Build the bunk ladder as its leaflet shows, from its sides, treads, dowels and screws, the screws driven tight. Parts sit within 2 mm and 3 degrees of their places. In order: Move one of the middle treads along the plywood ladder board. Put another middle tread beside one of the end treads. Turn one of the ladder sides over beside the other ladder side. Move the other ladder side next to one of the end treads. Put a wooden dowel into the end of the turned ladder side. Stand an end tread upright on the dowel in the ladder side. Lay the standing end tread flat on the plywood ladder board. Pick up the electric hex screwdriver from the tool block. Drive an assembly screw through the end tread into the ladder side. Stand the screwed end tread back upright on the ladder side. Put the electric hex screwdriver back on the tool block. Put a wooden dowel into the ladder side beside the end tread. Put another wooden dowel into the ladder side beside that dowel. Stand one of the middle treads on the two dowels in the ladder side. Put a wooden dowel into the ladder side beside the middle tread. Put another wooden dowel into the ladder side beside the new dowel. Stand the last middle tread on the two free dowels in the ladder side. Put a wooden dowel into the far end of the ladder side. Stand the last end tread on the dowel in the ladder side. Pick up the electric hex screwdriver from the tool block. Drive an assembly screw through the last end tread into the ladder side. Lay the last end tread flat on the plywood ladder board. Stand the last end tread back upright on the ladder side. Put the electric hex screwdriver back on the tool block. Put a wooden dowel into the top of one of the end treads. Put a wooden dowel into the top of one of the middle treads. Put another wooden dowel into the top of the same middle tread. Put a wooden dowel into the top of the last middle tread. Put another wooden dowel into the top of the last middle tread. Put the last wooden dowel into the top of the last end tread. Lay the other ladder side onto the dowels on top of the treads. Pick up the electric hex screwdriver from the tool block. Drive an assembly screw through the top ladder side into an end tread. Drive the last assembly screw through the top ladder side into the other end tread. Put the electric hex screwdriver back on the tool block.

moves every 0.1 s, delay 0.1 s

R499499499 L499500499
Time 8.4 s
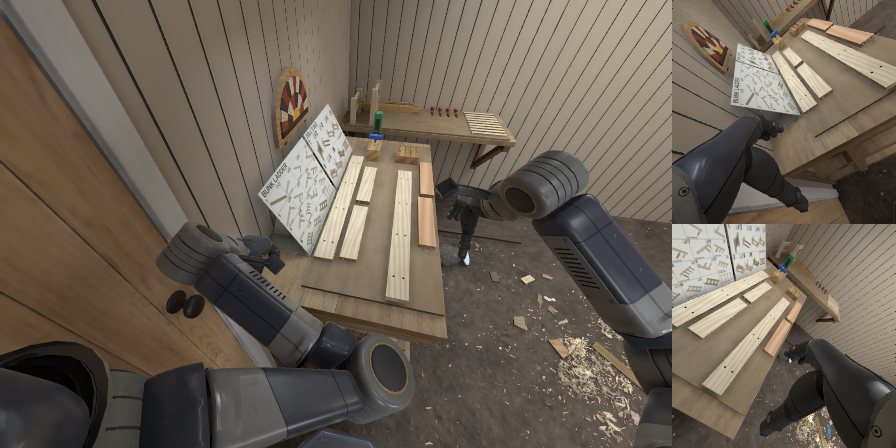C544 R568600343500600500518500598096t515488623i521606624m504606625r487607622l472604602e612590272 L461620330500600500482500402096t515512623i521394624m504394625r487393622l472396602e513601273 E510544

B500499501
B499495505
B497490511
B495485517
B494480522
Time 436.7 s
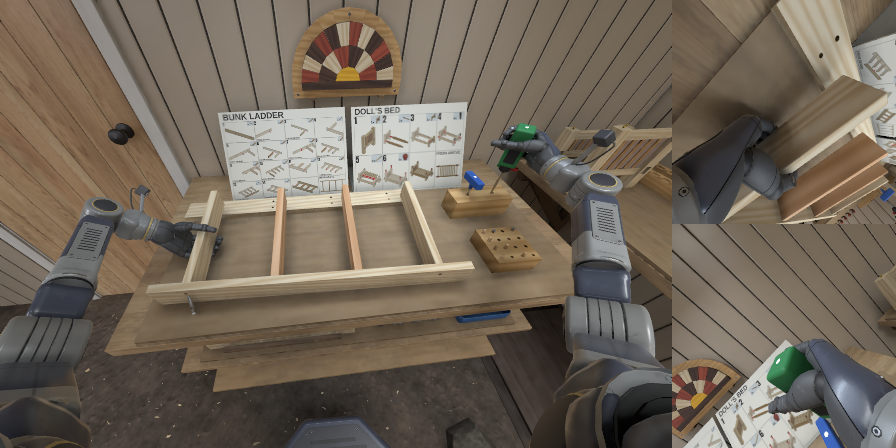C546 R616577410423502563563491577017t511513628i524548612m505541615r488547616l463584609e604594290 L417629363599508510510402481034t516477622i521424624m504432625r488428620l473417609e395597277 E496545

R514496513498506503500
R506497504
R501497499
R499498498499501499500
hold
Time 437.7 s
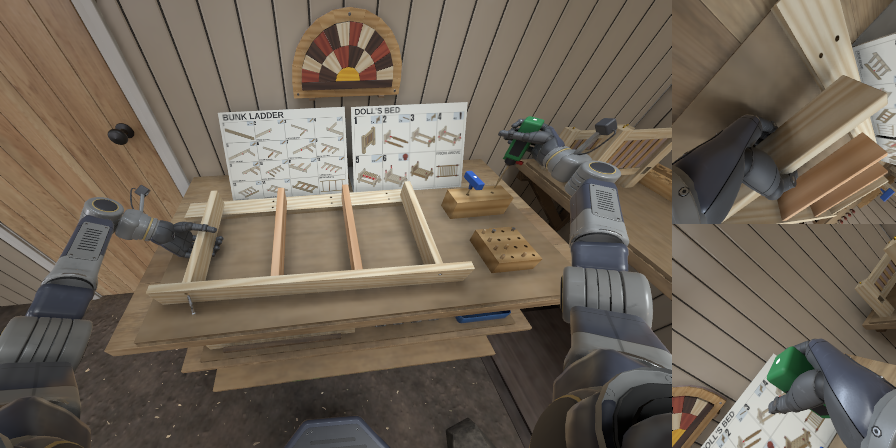C546 R622576416428501569569496572017t511513628i524548612m505541615r488547616l463584609e603589294 L417629363599508510510402481034t516477622i521424624m504432625r488428620l473417609e395598277 E496545

Li499530493l501504500
hold
hold
hold
Li500531492r501508498l501505501
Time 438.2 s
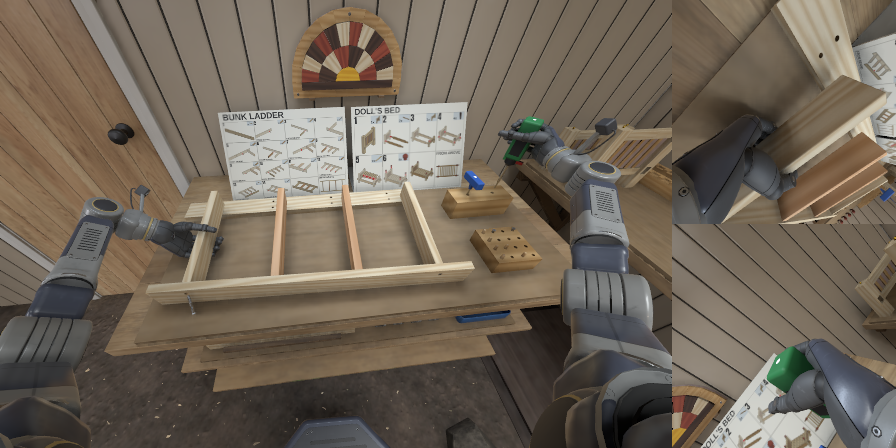C546 R622576415428501569569496572017t511513628i524548612m505541615r488547616l463584609e603590293 L417629363599508510510402481035t516477622i520423624m504431625r488428620l473417608e395598277 E496545

hold
R499502498499500500500
R499506499498500501500
R500508499
R500507498
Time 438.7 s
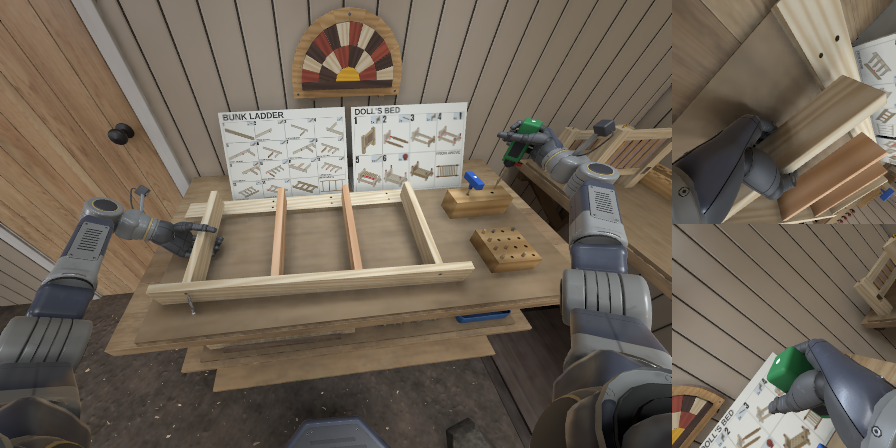C546 R622579416428501569569498572017t511513628i524548612m505541615r488547616l463584609e603590294 L417629363599508510510402481035t516477622i520423624m504431625r488428620l473417609e395598277 E496545

R499506498 Ll501504500
R499506497
R499506497
R500506497
R500503498
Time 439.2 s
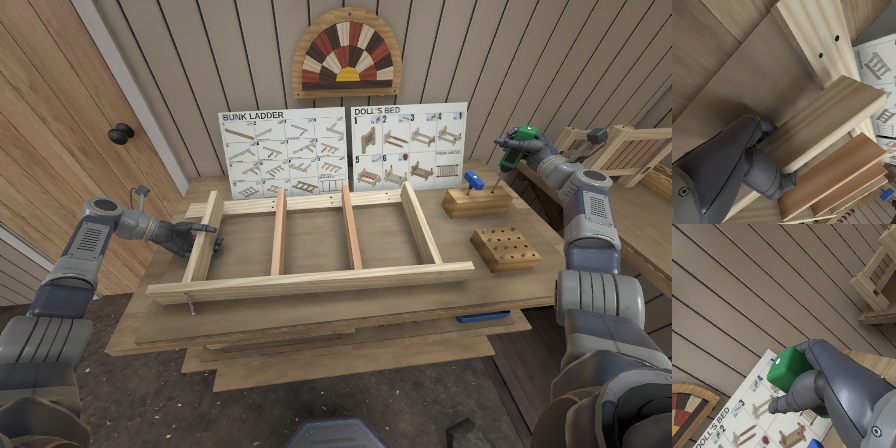C546 R622583416428501569569498572017t511513628i524548612m505541615r488547616l463584609e601592294 L417629363599508510510402481035t516477622i520423624m504431625r488428620l473417608e395598277 E496545

hold
hold
hold
R500502498499503499500 Ll500505501
R501505498499508499500
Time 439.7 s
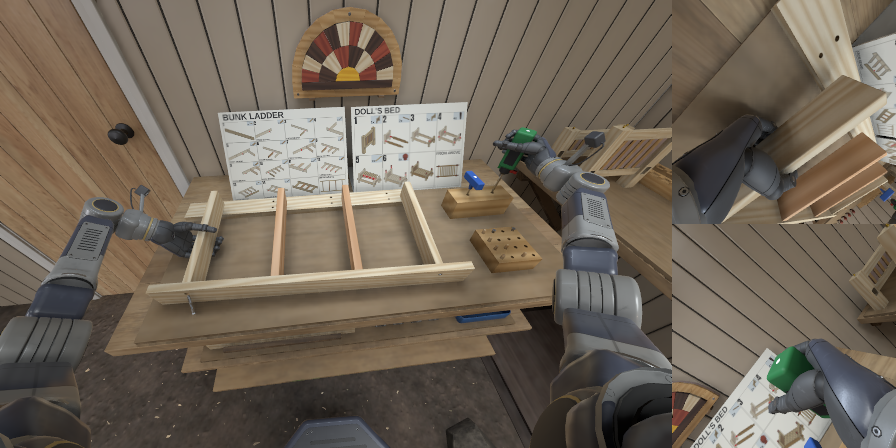C546 R622584416428501569569498572017t511513628i524548612m505541615r488547616l463584609e601593293 L417629363599508510510402481035t516477622i520423624m504431625r488428620l473417608e395598277 E496545

R502509499500512500500
R502512500500515500500
R502514500500517499500
R502513500500517499500e498513491
R501512500500514500500
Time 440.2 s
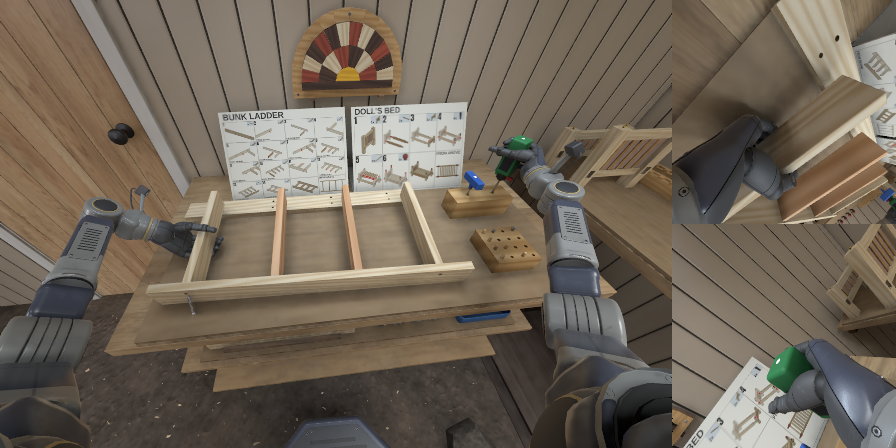C546 R624591417448502586585498552017t511513628i524548612m505541615r488547616l463584609e599604287 L417629363599508510510402481035t516477622i520423624m504431625r488428620l473417609e395598277 E496545

R501510499500511500500
R501507498
R500504498500502499500
hold
hold
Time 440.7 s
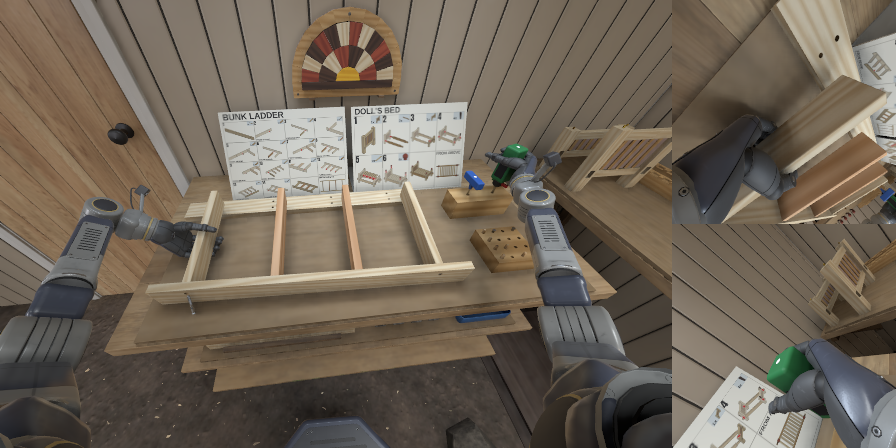C546 R624596418460502592592497540017t511513628i524548612m505541615r488547616l463584609e599606286 L417629363599508510510402481035t516477622i520423624m504431625r488428620l473417609e395597277 E496545

hold
hold
hold
R500498498500500501500t499504500i498495497m500498499r501496498
Rt499500500i500499500m500499500r500499500
Rt500499500i500501500m500501500r500501500l500502500
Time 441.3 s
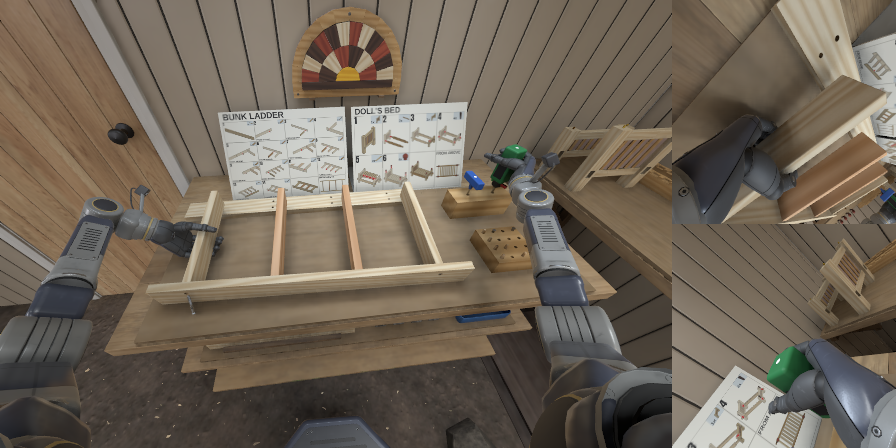C546 R625596418460502592592498540018t512512627i524548612m505541615r488548617l463584609e599605286 L417629363599508510510402481035t516477622i520423624m504431625r488428620l473417609e395597277 E496545

Rt500499500i500502500m500503500r500502500l500503500
Ri500502500m500504501r500503500l499505500
Rt501494499i505513506m500516504r499513502l501510498
Rt502485497i504536513m500540507r499536503l504513496
Rt504479496i497557507m500546508r499547503l504514494
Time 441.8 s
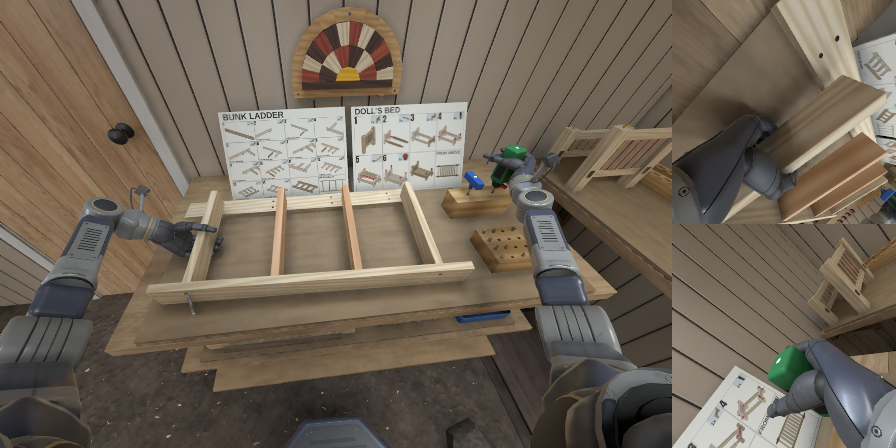C546 R625596418460502592592498540034t512506627i528559617m505553619r488557619l463593608e599605286 L417629363599508510510402481035t516477622i520423624m504431625r488428620l473417609e395597277 E496545

Rt503484496i494541503m499542505r500541502l505510495
Rt502492498i495518498m499519502r501520500l505505497
Ri496500500m499514500r501510500
Rm500508500l503500500
Ri497502499
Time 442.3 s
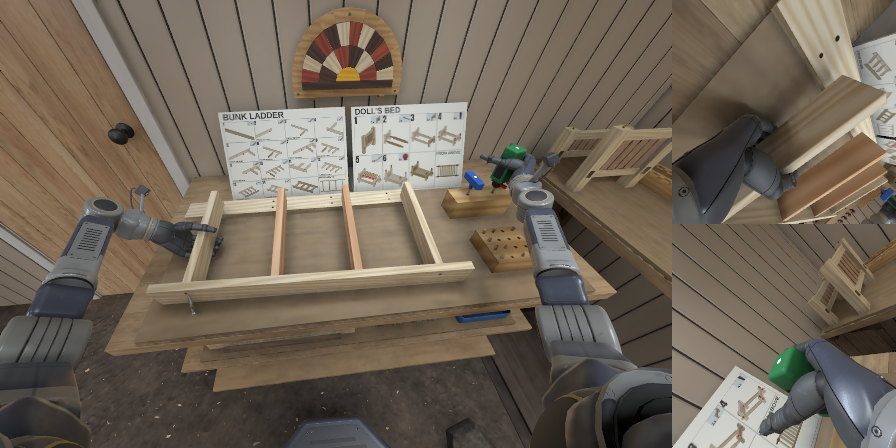C546 R625596418460502592592498540096t515488623i522604625m504604626r488606622l471604602e599605287 L417629363599508510510402481035t516477622i520423624m504431625r488428620l473417609e395597277 E496545

hold
hold
hold
hold
hold
R502498493
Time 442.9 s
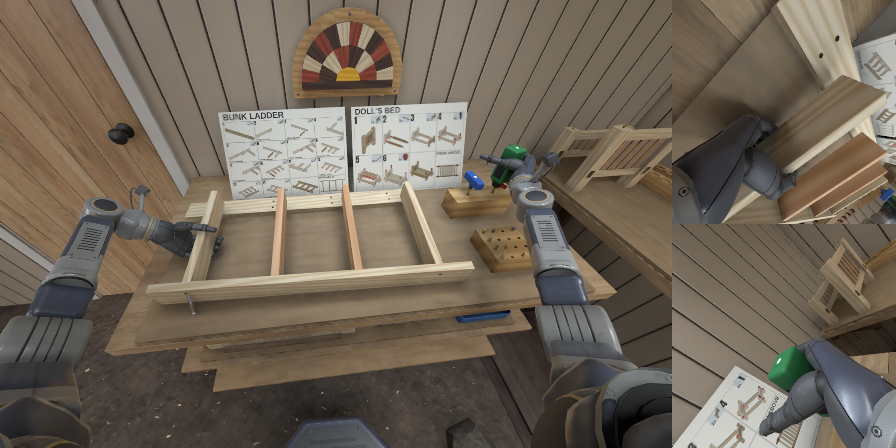C546 R625596418460502592592498540096t515488623i521602625m504606626r488607622l472604602e599605287 L417629363599508510510402481035t516477622i520423624m504431625r488428620l473417609e395597277 E496545

R505498487
R509497479
R511497472
R513497467e525493468
R512497466e521494468
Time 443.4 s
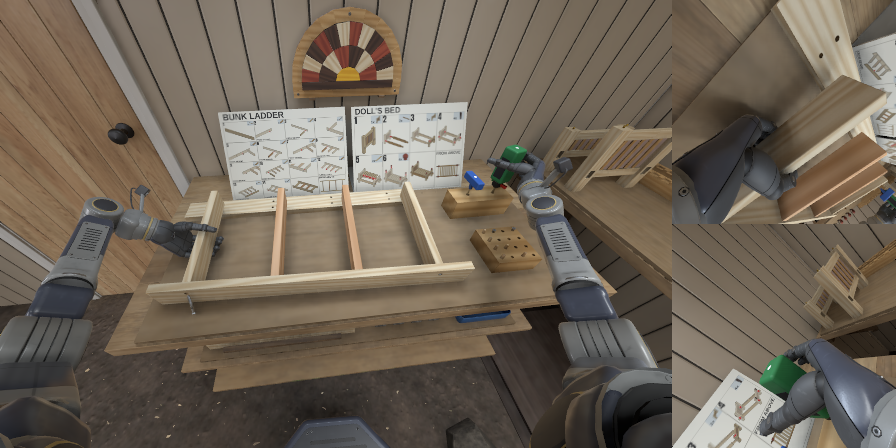C546 R629596409460502592592498540096t515488623i521602625m504606626r488607622l472604602e610603274 L417629363599508510510402481035t516477622i520423624m504431625r488428620l473417609e395597277 E496545

R511497467e516497470
R510498470e510500474
R508498478e505502482
R504498486e502502490
R501498493e500502497
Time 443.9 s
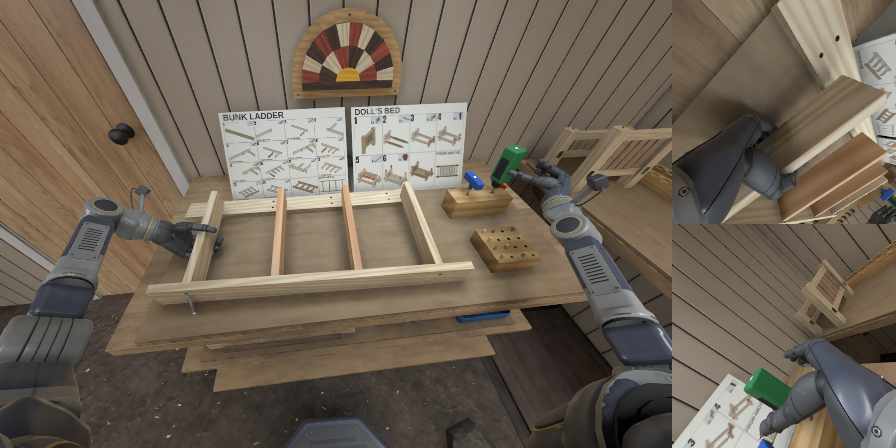C546 R635596395460502592592498540096t515488623i521602625m504606626r488607622l472604602e615603262 L417629363599508510510402481035t516477622i520423624m504431625r488428620l473417609e395597278 E496545

Re499501500
hold
hold
hold
hold
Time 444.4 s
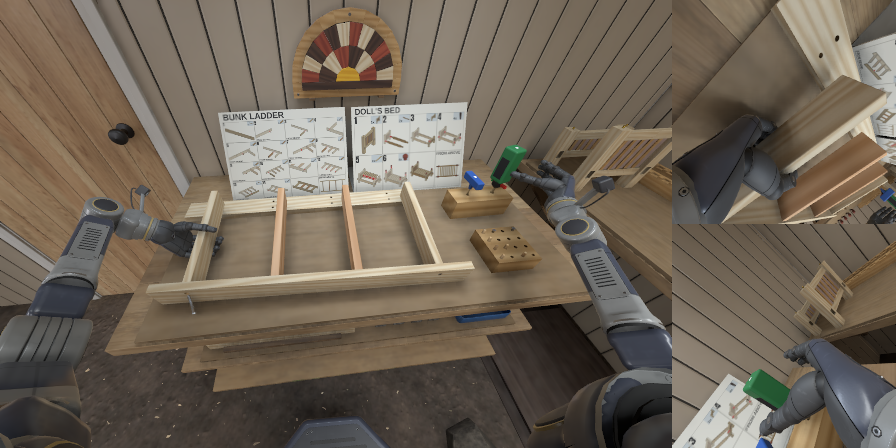C546 R635596394460502592592498540096t515488623i521602625m504606626r488607622l472604602e615603261 L417629363599508510510402481035t516477622i520423624m504431625r488428620l473417609e395597278 E496545

R500499499
Re498501503
Re499501503
hold
hold
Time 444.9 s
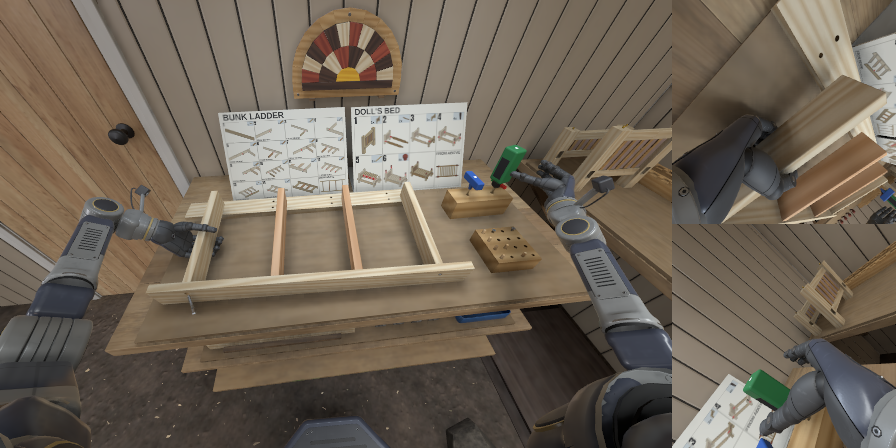C546 R635596394460502592592498540096t515488623i521603625m504606626r488607622l472604602e614604261 L417629363599508510510402481035t516477622i520423624m504431625r488428620l473417609e395597278 E496545

hold
hold
Rm500495500r500499500 Lt501451477i500531492l501504500
Ri498503499m500474496r500481501l500495503
Ri496503499m500448477r500448487l503467506
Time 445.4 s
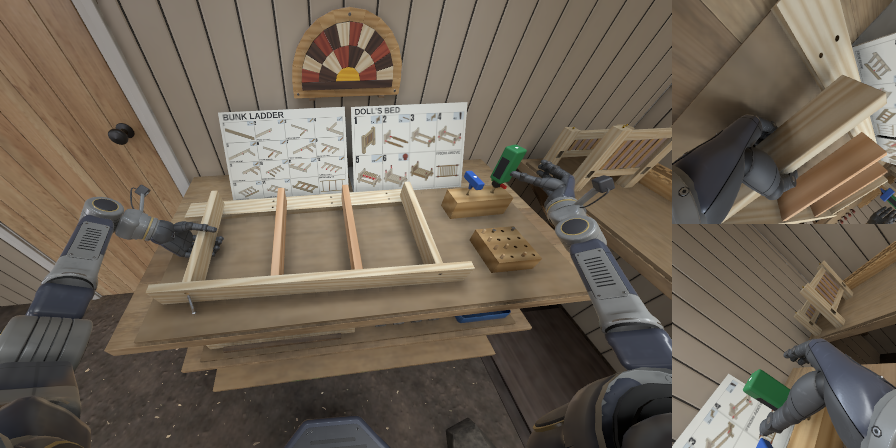C546 R635596394460502592592498540096t515488623i521603625m504603626r488606622l472604602e614604261 L417629363599508510510402481034t516477622i521423624m504431625r488428620l473417609e395597278 E496545

Ri495502499m501448458r502438462l507440489
Ri496501499m502466454r503455446l507442460
Rm502487470r502483458l503468454
Rl501494468
Rl501501489
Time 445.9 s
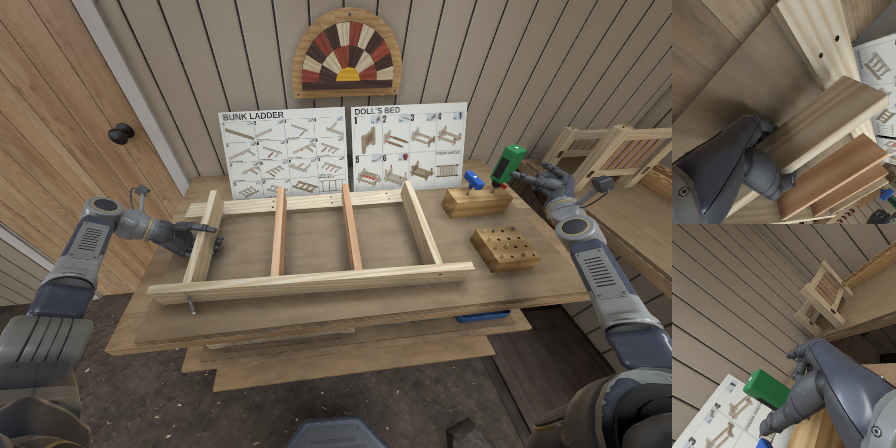C546 R635596394460502592592498540070t515488623i515603625m506544576r490540570l478538567e614604261 L417629363599508510510402481034t515477621i521424624m504431625r488427620l473417608e395597277 E496545

Rm500500499r500500498l501500496
hold
hold
hold
hold
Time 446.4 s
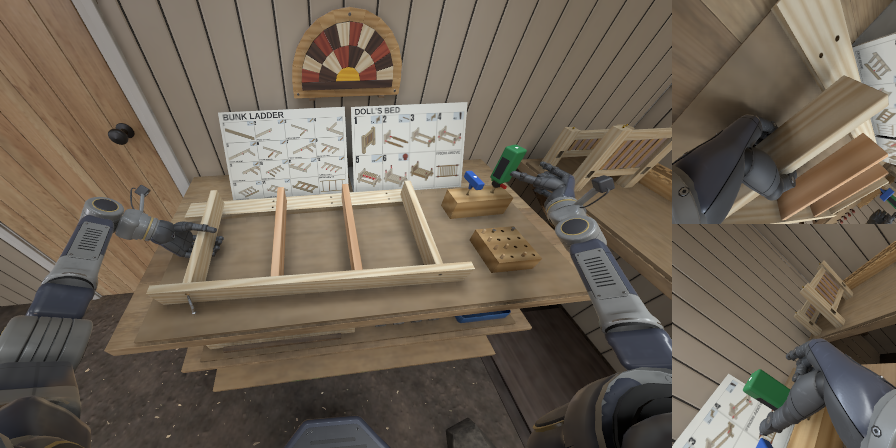C546 R635596394460502592592498540070t515488623i515602625m506544574r490540567l479539560e614604261 L417629363599508510510402481034t515477621i521424624m504431625r488427620l473417608e395597278 E496545

hold
hold
hold
hold
hold
